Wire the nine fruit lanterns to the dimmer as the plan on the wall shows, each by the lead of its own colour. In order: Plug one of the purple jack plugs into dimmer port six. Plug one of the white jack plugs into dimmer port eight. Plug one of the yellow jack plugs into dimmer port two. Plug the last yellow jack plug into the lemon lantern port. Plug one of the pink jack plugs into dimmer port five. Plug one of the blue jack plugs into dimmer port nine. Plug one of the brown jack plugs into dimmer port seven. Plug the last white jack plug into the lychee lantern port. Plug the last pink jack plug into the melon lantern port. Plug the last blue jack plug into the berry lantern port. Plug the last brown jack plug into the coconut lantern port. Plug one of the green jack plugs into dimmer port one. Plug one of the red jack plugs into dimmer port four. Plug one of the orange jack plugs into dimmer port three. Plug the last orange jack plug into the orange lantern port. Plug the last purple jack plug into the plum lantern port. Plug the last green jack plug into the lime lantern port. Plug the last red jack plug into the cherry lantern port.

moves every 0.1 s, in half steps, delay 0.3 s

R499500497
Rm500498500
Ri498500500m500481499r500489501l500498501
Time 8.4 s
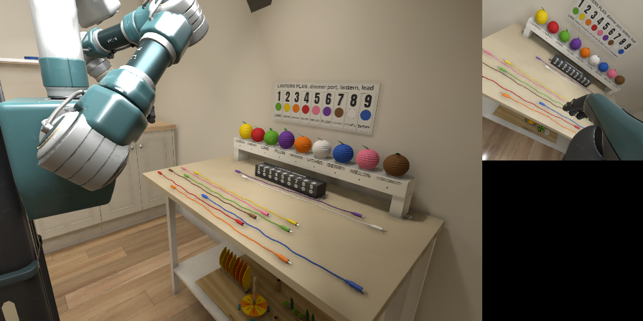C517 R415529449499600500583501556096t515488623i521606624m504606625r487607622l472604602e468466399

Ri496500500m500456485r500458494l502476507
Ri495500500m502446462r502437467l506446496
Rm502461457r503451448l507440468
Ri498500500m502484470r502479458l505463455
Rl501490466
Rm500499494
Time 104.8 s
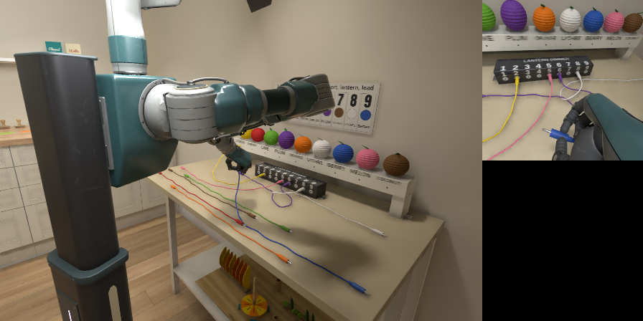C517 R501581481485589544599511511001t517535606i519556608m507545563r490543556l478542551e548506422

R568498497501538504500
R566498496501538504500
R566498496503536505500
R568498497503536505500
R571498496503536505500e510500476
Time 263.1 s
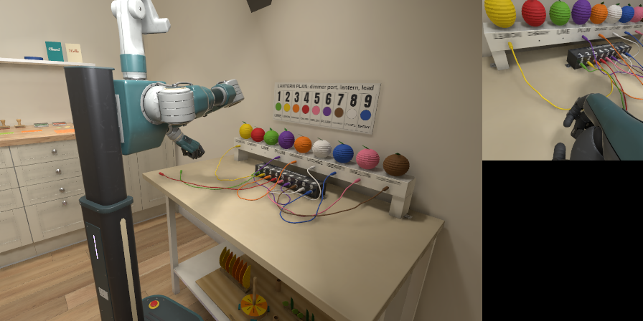C517 R439590550496589545600506497014t517527606i517568607m507544574r490540566l479539559e488514519

R448540498502478494500e474576496
R471522499501488496500e487544496
R490508499
hold
hold
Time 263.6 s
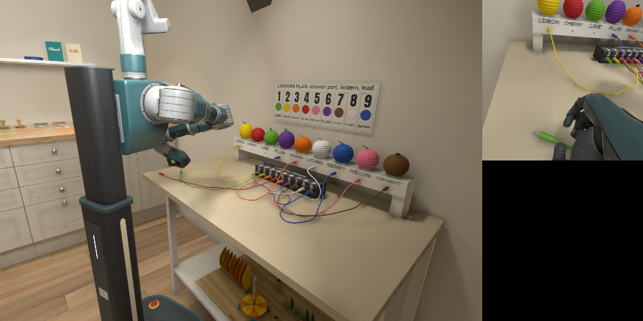C517 R424601550491589544598501519014t517527606i517568607m507544574r490540566l479539559e481533520

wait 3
R501498498
hold
hold
R499500497
hold
R502508507t500501500e504512495
R506524521500502500500t500503499i500497499m500500499r500500499e510530489
R508536528t500502500i500498500m499500500r500501500e507546484
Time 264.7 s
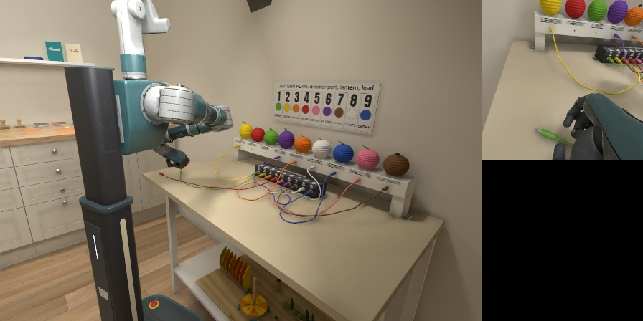C517 R424601550491589544598501519014t517527606i517568607m507544574r490540566l479539559e480535520

R507542523502502501500t500501500e506550481
R506538515502502501500t501504499i501496499m500500498r500500498l500500498e504544482
R503530505t500499500i500499500m500500501r500499500l500500501e501536485
R498520499t500503499i500496499m500500499r500500499l500500499e501524490
Rt500499501i500500501m500500502r500500501l500500501e499512496
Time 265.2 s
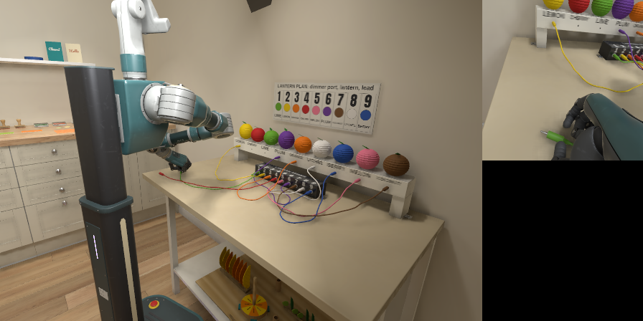C517 R425609555491589545598501518011t517529606i517566607m506544574r490541566l479539559e481545516

Rt500501500i500498500m500500501
Rt500498501i500501501r500500501
Rt499503501i500496501
hold
Ri500496501
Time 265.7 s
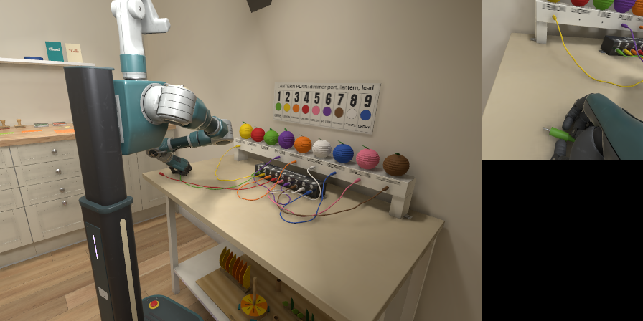C517 R425612556491589545598501517007t518531605i518563607m506543574r490540566l478539559e482548514

Rt500503500i501495500
Rt500503500i501495500
Rt500499500i500499500
Rt500502499i500498499m500500499r500500499
Rt500505497i501495497m500500497r500500497l501501497
Rt500508496i501493496
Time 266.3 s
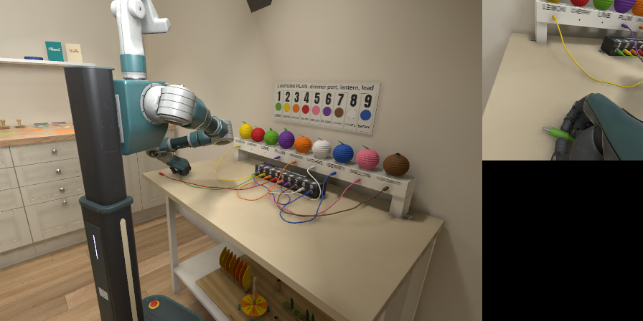C517 R425612556491589545598501517001t518534606i519557608m506543574r490540566l478539559e482548514

Rm500500497r500500497
Rt500508497i501492497m500500497r500500497l501500498
R499502497t501508497m500500497l500500498
Rm500500497r500500497l500500498
Rm500500497l500500498
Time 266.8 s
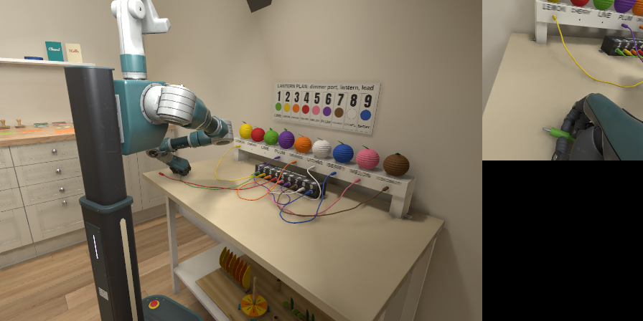C517 R426612556491589545598501517000t518535605i519556607m506544570r490540562l479540556e482548514

Rm500500497r500501497l500501498
R499496497e501504496
R499484497m500501497l500501498e505512491
R498468499t500507497i501493497r500501498e508516490
R499460497t500504498i501496498e508516490
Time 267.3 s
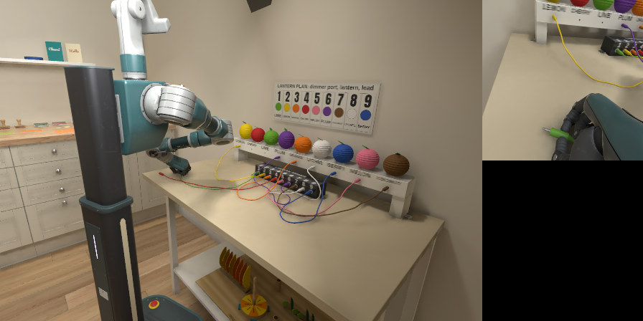C517 R426612556491589545598501518000t518535606i519556607m506544566r490541558l479540553e482548514

R505448497500502500500t501503499i501497498r499501499l500501499e513504494
R515434499499508502500r499502500e516468507
R535436501501516504500e530432516
R560450503500524506500t500505498i500496498r500501500e542418512
R579466503499532508500t500504498e554418501
